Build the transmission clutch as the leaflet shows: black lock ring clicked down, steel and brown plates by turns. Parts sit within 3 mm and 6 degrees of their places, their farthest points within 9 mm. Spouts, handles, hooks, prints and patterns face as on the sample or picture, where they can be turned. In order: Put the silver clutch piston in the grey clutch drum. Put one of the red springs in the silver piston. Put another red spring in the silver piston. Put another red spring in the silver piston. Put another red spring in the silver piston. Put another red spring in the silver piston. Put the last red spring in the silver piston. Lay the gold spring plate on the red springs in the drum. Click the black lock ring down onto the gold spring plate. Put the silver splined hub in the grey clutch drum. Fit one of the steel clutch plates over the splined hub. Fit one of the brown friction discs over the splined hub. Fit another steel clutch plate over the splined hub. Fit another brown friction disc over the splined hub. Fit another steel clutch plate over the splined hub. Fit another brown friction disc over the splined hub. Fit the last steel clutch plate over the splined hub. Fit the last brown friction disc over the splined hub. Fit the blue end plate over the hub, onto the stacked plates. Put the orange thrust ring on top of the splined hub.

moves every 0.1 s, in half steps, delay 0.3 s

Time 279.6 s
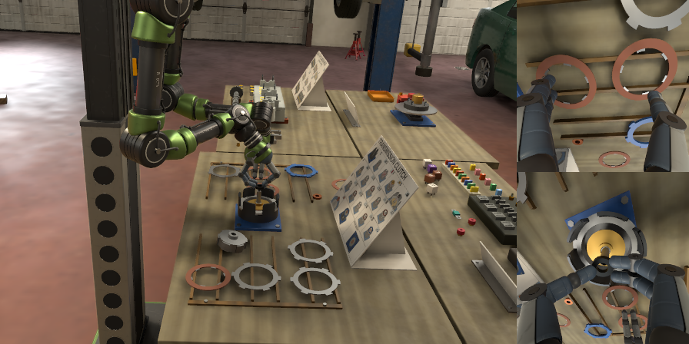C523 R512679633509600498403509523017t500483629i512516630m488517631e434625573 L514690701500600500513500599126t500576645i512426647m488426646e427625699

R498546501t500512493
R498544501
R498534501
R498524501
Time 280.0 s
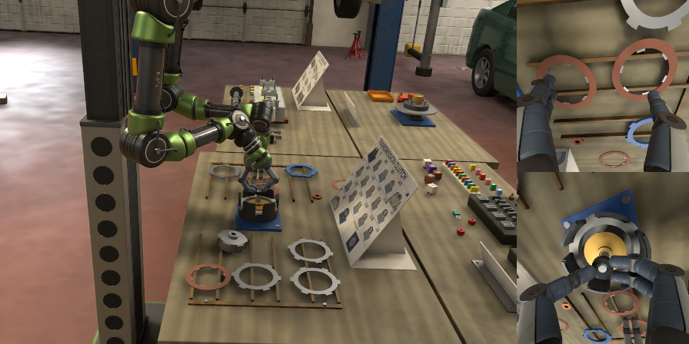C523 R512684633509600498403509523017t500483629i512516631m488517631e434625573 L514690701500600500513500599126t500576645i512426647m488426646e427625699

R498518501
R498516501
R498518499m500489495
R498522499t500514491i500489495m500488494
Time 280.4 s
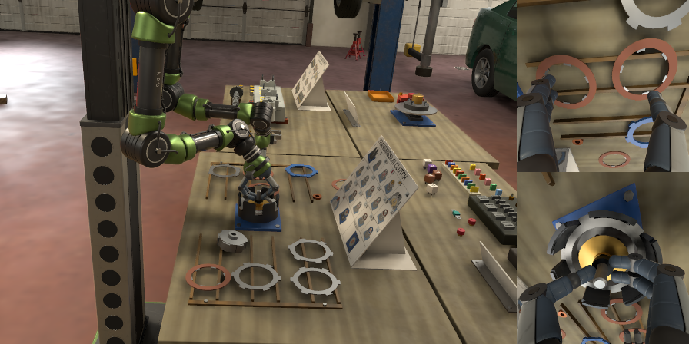C523 R512691633509600498403509523017t500483629i512516631m488517631e435625574 L514690701500600500513500599126t500576645i512426647m488426646e427625699

R498528499t500516490i500488494m500487494
R499532498
R499536498t500517490
hold
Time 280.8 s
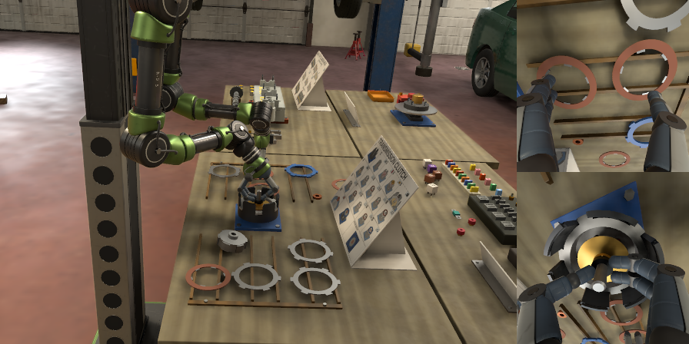C523 R512692633510600498403510523017t500482628i512516629m488517629e435625574 L513690701500600500513500599126t500576645i512426647m488426646e427625699

R500532500
R500522500
R500510500
R500500500
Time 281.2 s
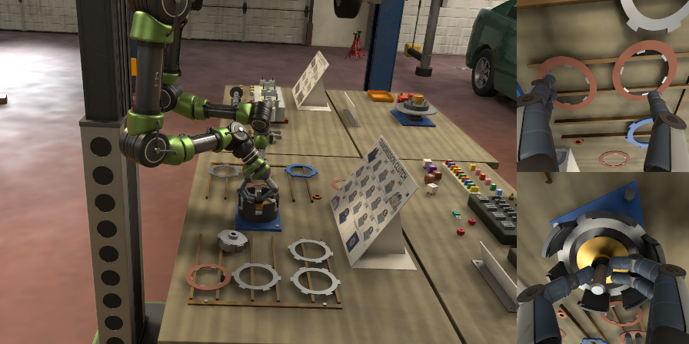C523 R512693633510599498403510523017t500482627i512516628m488517628e435625574 L513690701500600500513500599126t500576645i512426647m488426646e427625699

R500492500
R500488500
R500486500
hold
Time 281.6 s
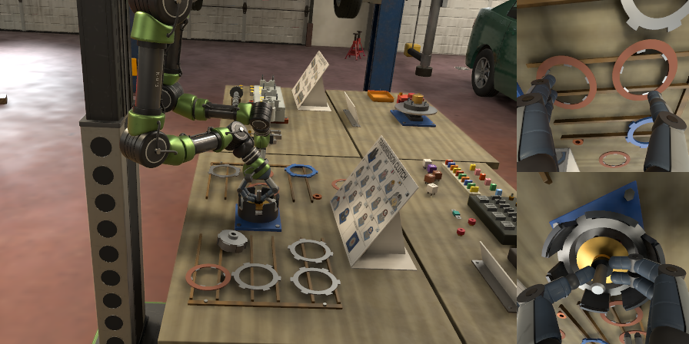C523 R512692633509600498403510523017t500482627i512516629m488517629e435625574 L514690701500600500513500599126t500576645i512426647m488426646e427626699

hold
Ri500487493m500486493
hold
hold
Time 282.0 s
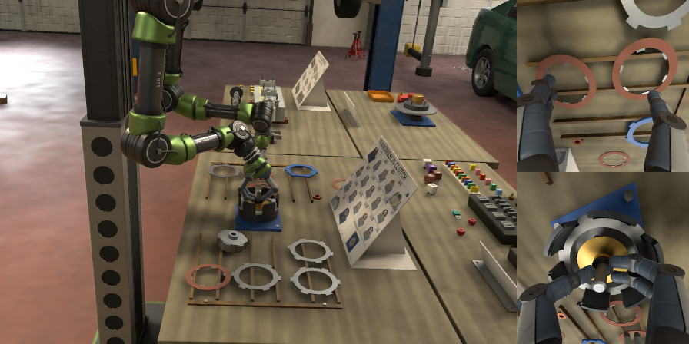C523 R512692633508600498403508523017t500483629i512516630m488517631e435626574 L514690701500600500513500599126t500576645i512426647m488426646e427626699

Rt500513492i500489494m500489494
Rt500504497i500496498m500496498
Rt500499500i500501500m500501500
Rt500497500i500502500m500502500
Rt500495501i500504500m500504500
Rt500494501i500506500m500506500
Rt500494501i500506500m500506500
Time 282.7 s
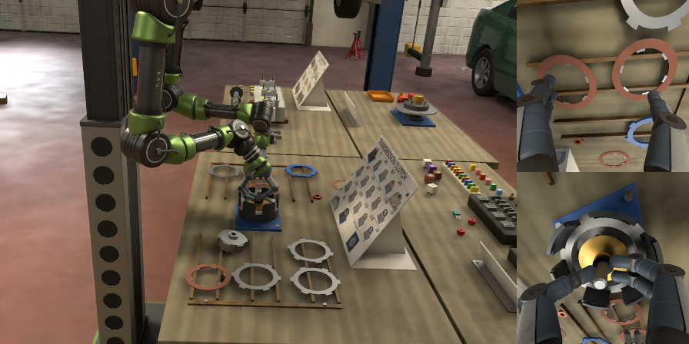C523 R513690633509600498403509523016t500483628i512517631m488517631e435625574 L514690701500600500513500599126t500576645i512426647m488426646e427625699

hold
Rt500497500
hold
hold
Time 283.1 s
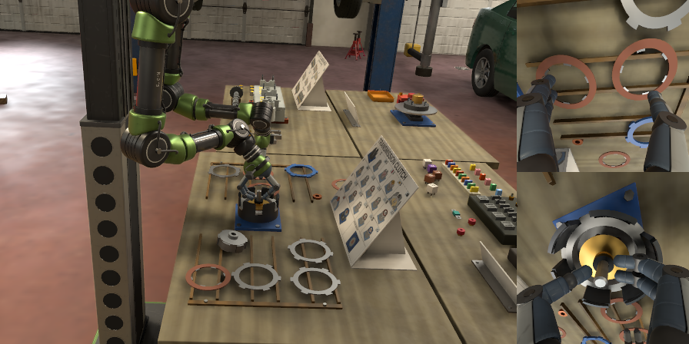C523 R512690633509600498403509523029t500477629i512523631m488523631e435625574 L514690701500600500513500599126t500576645i512426647m488426646e427625699

Rm500500499
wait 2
R498472499t500497500i500503499m500502500
R496448495
R487440470502500506500m500502500
R474452439501500510500i500501500
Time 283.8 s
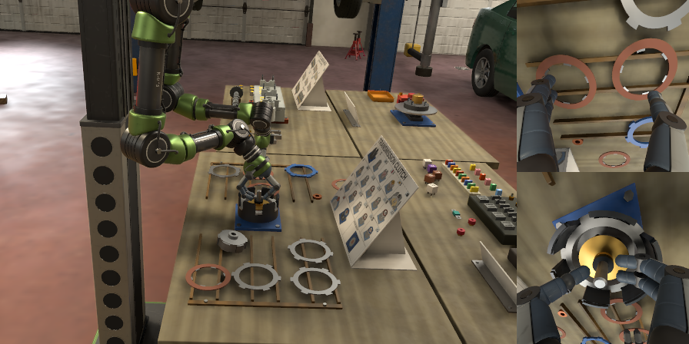C523 R512690633509600498403509523032t500475629i512524631m488525630e435625574 L514690701500600500513500599126t500576645i512426647m488426646e427625699

R463478409502500514500
R457500394501502516500
R455518388501502516500
R455526388501502516500
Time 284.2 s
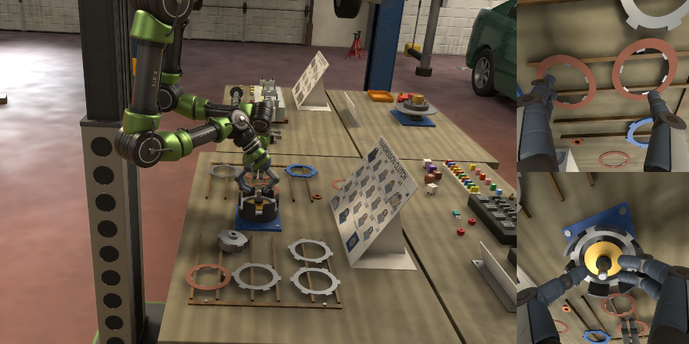C523 R510681627505600499403505523037t500472629i512527630m488526630e431625571 L514690701500600500513501599126t500576645i512426647m488426646e427625699

R455530388501500516500
R456530392501500516500
R459526401502500514500
R465522414501500512500
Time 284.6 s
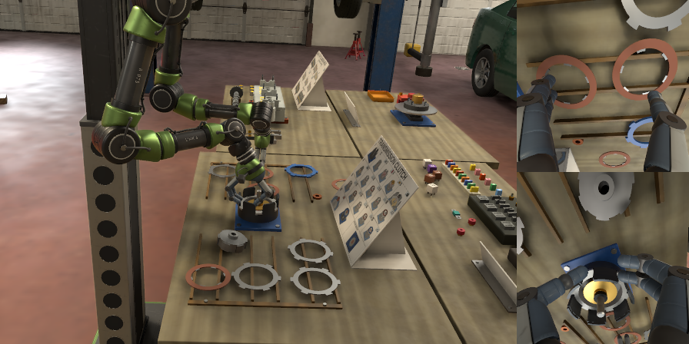C523 R502684608495600500403495524038t500472629i512527630m488527630e417621567 L514690701500600500513500599126t500576645i512426647m488426646e427625699

R473518435500500508500
R483512455500500506500
R488508474
hold
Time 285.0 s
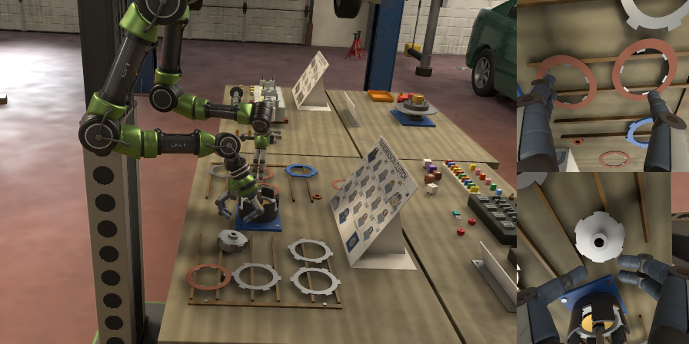C523 R496689592486599501404486523038t500472629i512527630m488527630e404617575 L514690701500600500513500599126t500576645i512426647m488426646e427625699

R498500494
hold
hold
hold
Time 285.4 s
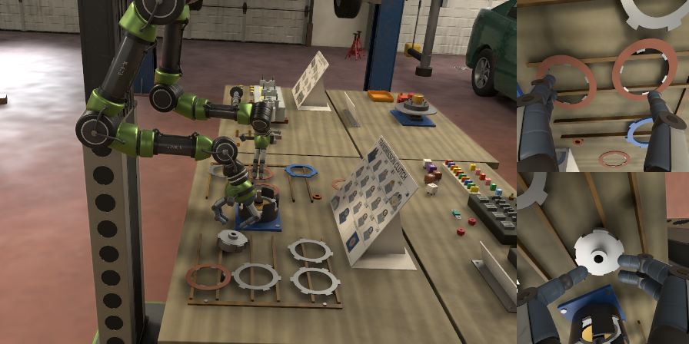C523 R494690587484599501404484523038t500472629i512527630m488527630e402616581 L514690701500600500513500599126t500576645i512426647m488426646e427625699

hold
R500518500498500501500
R501534502
R501542502498502501500
R501540502
R498532501
